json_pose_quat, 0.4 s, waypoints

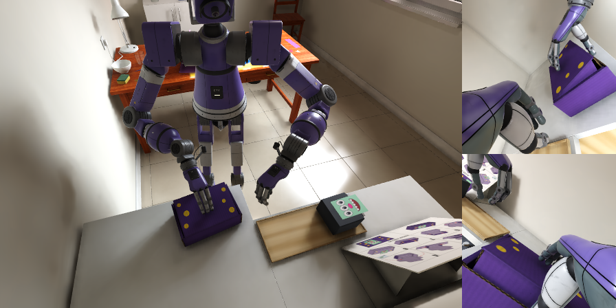R 454 -40 884, 33 16 -93, 84 40 37, 96, tips 15 -10 123, 21 102 125, 4 103 125, -13 104 122. L 467 184 925, 32 -6 -94, -56 79 -24, 14, tips 15 -32 124, 21 -61 125, 4 -61 125, -12 -62 122. Base. Camera 893 65 1644, -67 -1 -75, 0 100 -1
{"right": {"position": [0.454, -0.040, 0.884], "rotation": [0.100, 0.522, 0.832, 0.161], "gripper": 0.096, "thumb": [0.015, -0.010, 0.123], "index": [0.021, 0.102, 0.125], "middle": [0.004, 0.103, 0.125], "ring": [-0.013, 0.104, 0.122]}, "left": {"position": [0.467, 0.184, 0.925], "rotation": [0.146, -0.313, 0.935, -0.081], "gripper": 0.014, "thumb": [0.015, -0.032, 0.124], "index": [0.021, -0.061, 0.125], "middle": [0.004, -0.061, 0.125], "ring": [-0.012, -0.062, 0.122]}, "base": [0.000, 0.000, 0.000]}

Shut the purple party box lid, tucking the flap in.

{"right": {"position": [0.423, -0.055, 0.910], "rotation": [0.067, 0.544, 0.831, 0.099], "gripper": 0.083, "thumb": [0.015, -0.012, 0.123], "index": [0.021, 0.086, 0.125], "middle": [0.004, 0.084, 0.125], "ring": [-0.013, 0.086, 0.122]}, "left": {"index": [0.021, -0.062, 0.125]}}
